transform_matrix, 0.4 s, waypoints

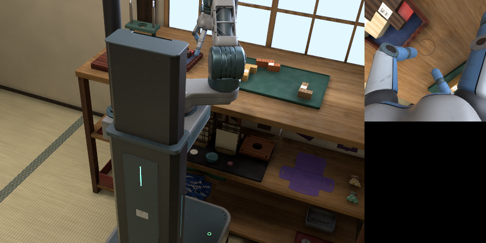R 579 65 884, 2 0 -100, -6 -100 0, 51, tips 0 -36 157, 123 0 139, 0 34 156, -123 0 139. Base. Camera -1109 -482 1737, 75 29 -59, 38 -92 3
matrix: 0.998 -0.060 0.023 0.579 -0.060 -0.998 0.003 0.065 0.023 -0.005 -1.000 0.884; gripper: 0.051; thumb: 0.000 -0.036 0.157; index: 0.123 0.000 0.139; middle: 0.000 0.034 0.156; ring: -0.123 0.000 0.139
base: 0.000 0.000 0.000

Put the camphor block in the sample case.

matrix: 0.997 -0.059 0.040 0.563 -0.059 -0.998 0.004 -0.037 0.039 -0.006 -0.999 0.884; gripper: 0.040; thumb: 0.000 -0.029 0.156; index: 0.123 0.000 0.138; middle: 0.000 0.026 0.155; ring: -0.123 0.000 0.138
